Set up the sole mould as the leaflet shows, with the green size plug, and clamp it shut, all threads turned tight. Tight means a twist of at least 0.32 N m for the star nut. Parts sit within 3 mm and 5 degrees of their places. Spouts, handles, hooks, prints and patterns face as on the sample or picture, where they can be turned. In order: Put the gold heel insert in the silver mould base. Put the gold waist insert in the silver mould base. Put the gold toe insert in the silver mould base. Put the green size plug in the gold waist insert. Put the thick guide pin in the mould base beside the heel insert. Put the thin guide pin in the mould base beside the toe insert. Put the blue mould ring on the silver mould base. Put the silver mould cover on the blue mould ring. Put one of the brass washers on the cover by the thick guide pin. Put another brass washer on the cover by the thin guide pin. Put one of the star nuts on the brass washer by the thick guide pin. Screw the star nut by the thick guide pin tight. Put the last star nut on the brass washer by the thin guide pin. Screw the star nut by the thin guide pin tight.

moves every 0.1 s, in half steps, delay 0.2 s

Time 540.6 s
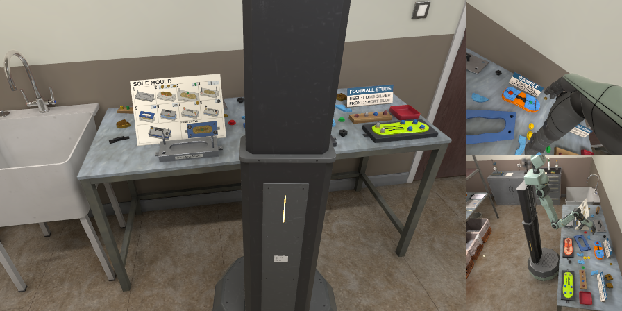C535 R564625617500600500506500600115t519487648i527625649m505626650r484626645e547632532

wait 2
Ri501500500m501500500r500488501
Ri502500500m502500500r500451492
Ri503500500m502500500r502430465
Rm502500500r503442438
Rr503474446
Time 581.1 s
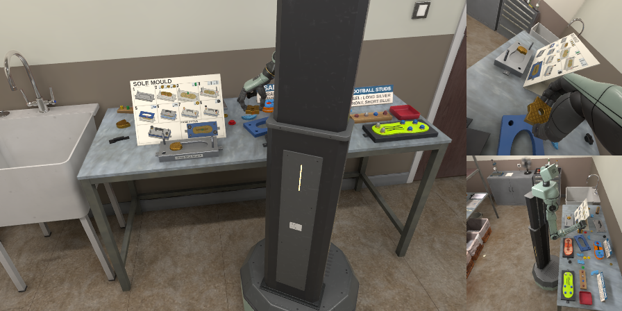C535 R510678602498600500400498504052t520521649i531592650m508590650r486551567e571651532

R443506468499462503500
R443504468498462501500
R444504470500462500500
R446504470500462500500
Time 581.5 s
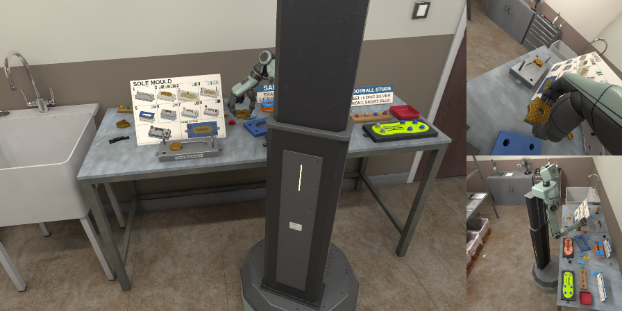C535 R497680595499600499403498474052t520521649i531592650m508590650r486551567e566651538

R445506468498462501500
R445504468499464503500
R446504470501464502500
R446504470500462500500
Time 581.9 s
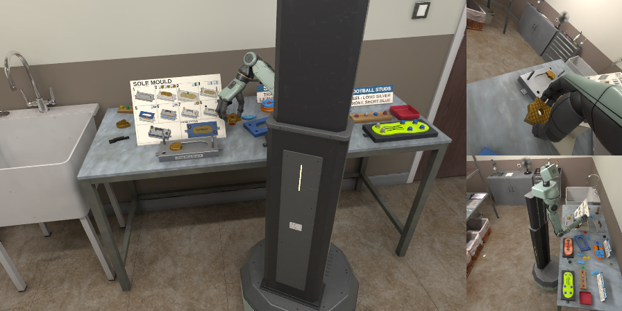C535 R485681588499600499415499448052t520521649i531592650m508590650r486551567e559649544

R443504468500462500500
R443504468499464503500
R445504468499462503500
R447504469500462500500
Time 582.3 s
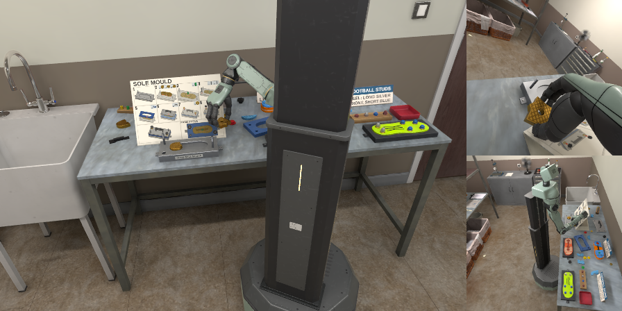C535 R472683582499600499433499425052t520521649i531592650m508590650r486551567e549646550

R446504470500464500500
R446504470501464502500
R445502468501462502500
R445502468500462500500
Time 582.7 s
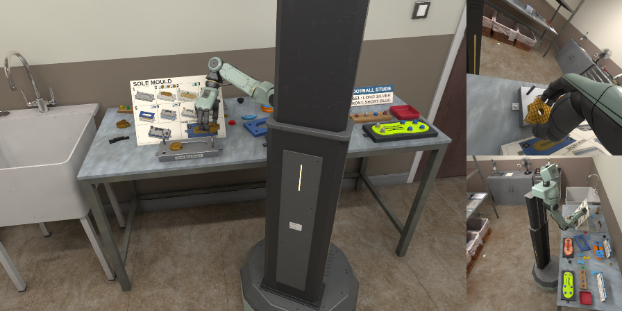C535 R460685575500600499458499409052t520521649i531592650m508590650r486551567e537641554

R446504470500464500500t504531493
R446506470501464502500
R445506468501462502500
R448506471501464502500
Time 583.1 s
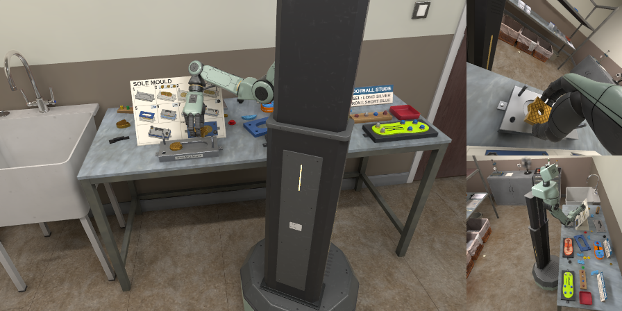C535 R448686568500600499486499401052t521520649i531592650m508590650r486551567e522632556

R453506474501468502500
R466512480500478500500
R479516488500488500500
R492512496501494502500
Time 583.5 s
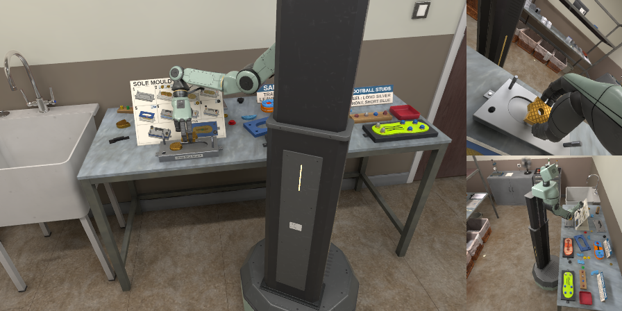C535 R438689562500600499509499400052t521520649i531592650m508590650r486551567e507621557

hold
hold
hold
R505508496498498501500
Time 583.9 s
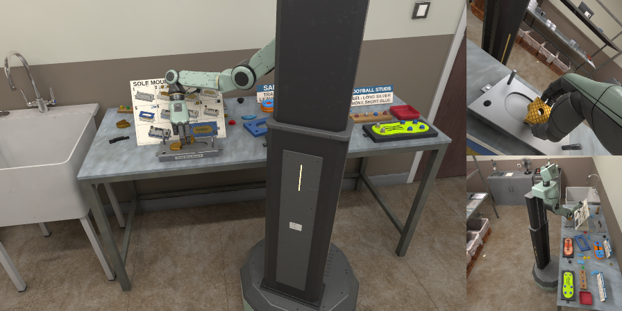C535 R437691561500600500512500401052t521520649i531592650m508590650r486551567e505620557

R508518493498496501500
R504520494498496501500
R501514497
R500508500t501531493
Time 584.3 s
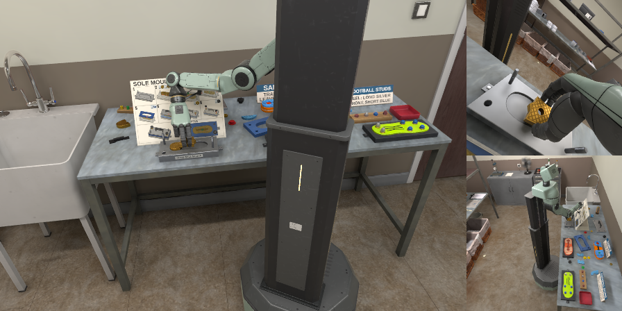C535 R438695560499600498514498401052t521520649i531592650m508590650r486551567e505619557

R500506500
R500502500
R502500499
hold
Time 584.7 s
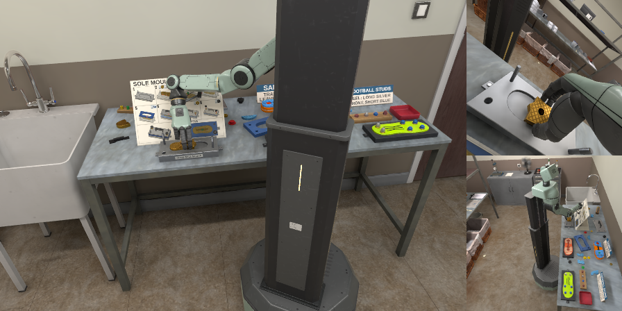C535 R438697560499600498515498401052t520520649i531592650m508590650r486551567e505619557

hold
R500502500t501516497i499492499m499492498
Rt501500500i500500501m500499500
Rt500499500i500501500m500501500
